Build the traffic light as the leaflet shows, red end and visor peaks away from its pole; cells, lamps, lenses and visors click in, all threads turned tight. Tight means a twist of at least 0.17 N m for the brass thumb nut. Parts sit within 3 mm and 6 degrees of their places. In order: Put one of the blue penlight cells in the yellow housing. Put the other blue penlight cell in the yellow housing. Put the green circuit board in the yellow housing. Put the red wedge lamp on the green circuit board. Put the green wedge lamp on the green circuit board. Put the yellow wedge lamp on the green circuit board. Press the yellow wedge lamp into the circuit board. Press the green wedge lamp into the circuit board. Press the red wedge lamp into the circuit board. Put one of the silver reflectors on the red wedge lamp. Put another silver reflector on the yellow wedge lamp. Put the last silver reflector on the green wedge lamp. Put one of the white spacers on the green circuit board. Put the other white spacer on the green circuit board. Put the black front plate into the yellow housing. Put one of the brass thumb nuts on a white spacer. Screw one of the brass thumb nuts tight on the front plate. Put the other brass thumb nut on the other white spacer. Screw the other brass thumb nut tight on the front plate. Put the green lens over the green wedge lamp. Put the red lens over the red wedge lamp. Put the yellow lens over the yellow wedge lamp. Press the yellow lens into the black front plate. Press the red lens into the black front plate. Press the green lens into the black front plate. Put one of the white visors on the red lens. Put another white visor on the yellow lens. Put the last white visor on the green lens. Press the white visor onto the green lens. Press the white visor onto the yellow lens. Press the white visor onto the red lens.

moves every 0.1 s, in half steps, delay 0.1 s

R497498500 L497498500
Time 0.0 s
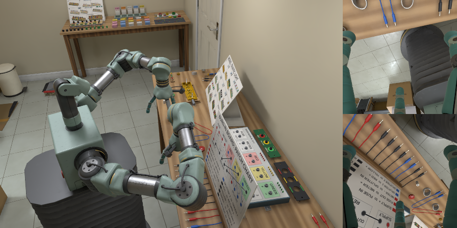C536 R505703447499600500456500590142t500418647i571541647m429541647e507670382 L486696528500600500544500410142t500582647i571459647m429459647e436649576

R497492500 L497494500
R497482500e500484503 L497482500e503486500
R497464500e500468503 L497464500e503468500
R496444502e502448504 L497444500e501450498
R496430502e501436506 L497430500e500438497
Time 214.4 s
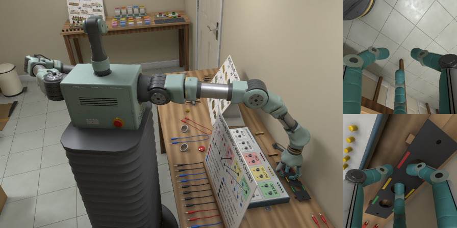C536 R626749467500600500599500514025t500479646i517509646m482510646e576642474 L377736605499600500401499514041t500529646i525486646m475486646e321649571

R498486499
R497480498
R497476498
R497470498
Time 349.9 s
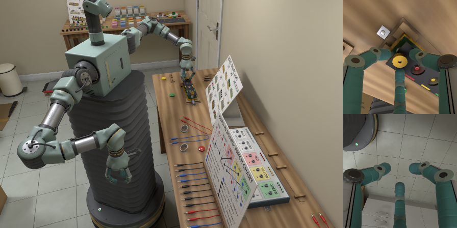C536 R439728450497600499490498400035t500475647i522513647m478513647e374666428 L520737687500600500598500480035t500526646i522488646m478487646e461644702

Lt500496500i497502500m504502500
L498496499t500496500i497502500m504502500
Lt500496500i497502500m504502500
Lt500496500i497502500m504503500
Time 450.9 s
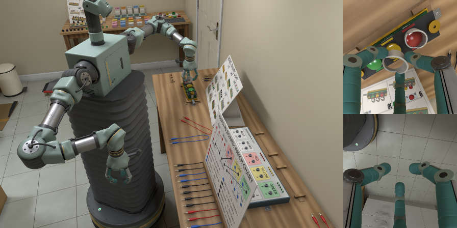C536 R439728450497600499490498400035t500475647i522513647m478513647e374666428 L524725665498599517487483598035t500517646i526485646m474485646e474643696

L497512500
L498528503497500500500
L496538505
L498540503
L496534502
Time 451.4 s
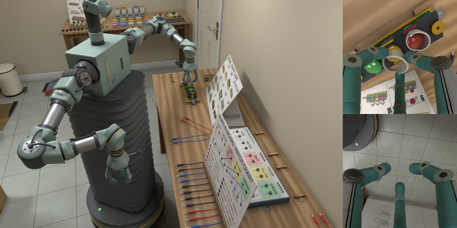C536 R439728450497600499490498400035t500475647i522513647m478513647e374666428 L524729665497599516487484598035t500517646i526485646m474485646e475643696

L497530500
L497526500
L497524500
L497516500
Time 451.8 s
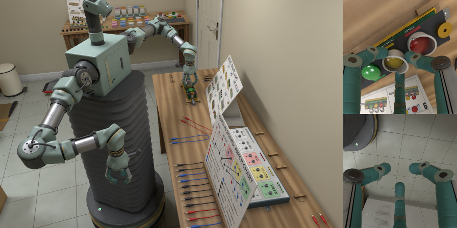C536 R439728450497600499490498400035t500475647i522513647m478513647e374666428 L524734665497599516487484598035t500517646i526485646m474485646e476644695

hold
hold
hold
hold
Lt500503502i502499500m498499500
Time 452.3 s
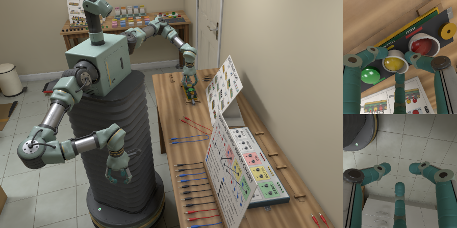C536 R439728450497600499490498400035t500475647i522513647m478513647e374666428 L524736665497599516487484598035t500517646i526485646m474485646e477645695

Lt500504501i502499499m498499499
Lt500504501
Lt500504501i502499499m498498499
Li503498500m497498500
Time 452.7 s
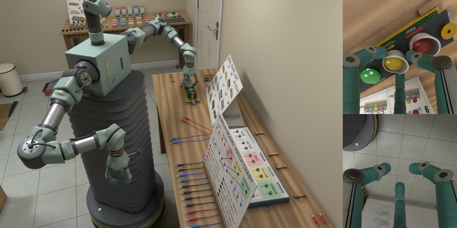C536 R439728450497600499490498400035t500475647i522513647m478513647e374666428 L524736665497599516487484598040t500520646i528484645m472484646e477645695

Lt500502501i503498501m497498501
Lt500501501
Lt500499501
Lt500499500
